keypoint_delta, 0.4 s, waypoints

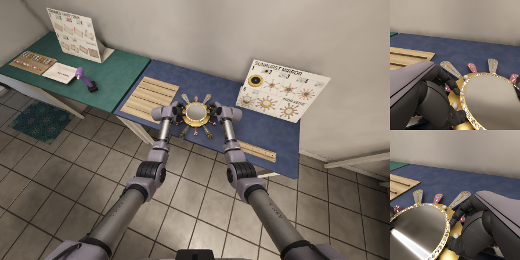R 88 751 469, -61 79 4, 14 7 99, 8, tips 13 31 123, 22 65 125, 5 43 72, -11 40 65, -27 38 58. L -72 749 469, 59 81 2, 13 -7 -99, 17, tips 15 -24 124, 22 -68 126, 5 -43 75, -11 -40 66, -27 -38 60. Base. Head 0 66. Camera 786, 0 91 41, 100 0 0

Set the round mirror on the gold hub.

R496504499497499494499500506t501495502i500502500m500500500r500500500l500500499 L504503500502500505503500496t507498500i500501499m500500501r500500500l500501500 B500500500
